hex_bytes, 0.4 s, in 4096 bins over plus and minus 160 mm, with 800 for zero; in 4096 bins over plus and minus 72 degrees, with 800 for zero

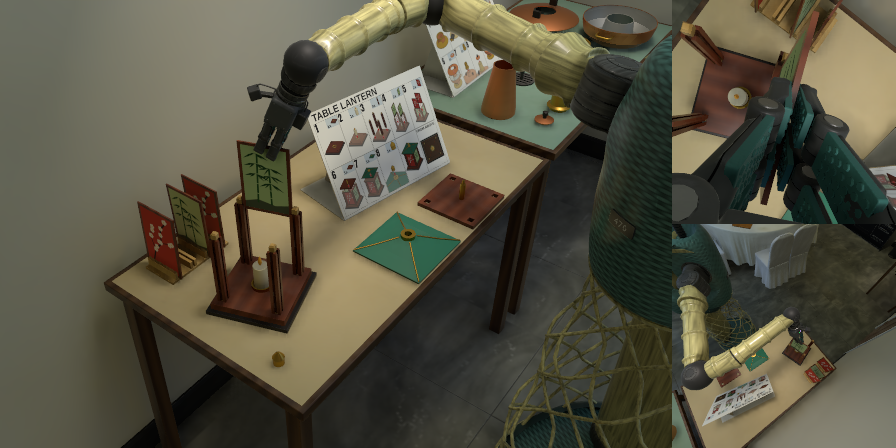R -153 843 1304, -39 91 12, 31 1 95, 3. Base. Camera 1222, -1 63 78, 100 1 0

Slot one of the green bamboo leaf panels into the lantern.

67B808B71800800800FFC800800800
